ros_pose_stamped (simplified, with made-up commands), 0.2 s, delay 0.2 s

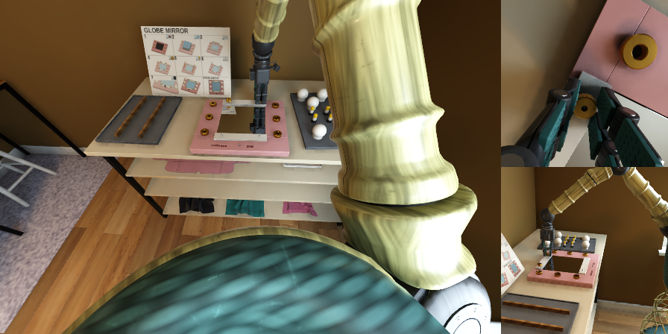R 832 -319 57, 1 0 -100, -98 19 -1, 22. Base. Head -19 52. Camera 121 -25 521, 58 -20 -79, -33 -95 0
pose: {position: {x: 0.8321, y: -0.3194, z: 0.0568}, orientation: {x: -0.635, y: 0.773, z: -0.003, w: 0.003}}
gripper: {position: 0.0217}
base: {forward: 0.0000, left: 0.0000, turn_left: 0.000}
head: {pan: -0.333, tilt: 0.913}

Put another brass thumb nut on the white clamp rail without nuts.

pose: {position: {x: 0.8318, y: -0.3183, z: 0.0632}, orientation: {x: -0.635, y: 0.772, z: -0.001, w: 0.002}}
gripper: {position: 0.0336}
base: {forward: 0.0001, left: 0.0000, turn_left: 0.000}
head: {pan: -0.332, tilt: 0.913}
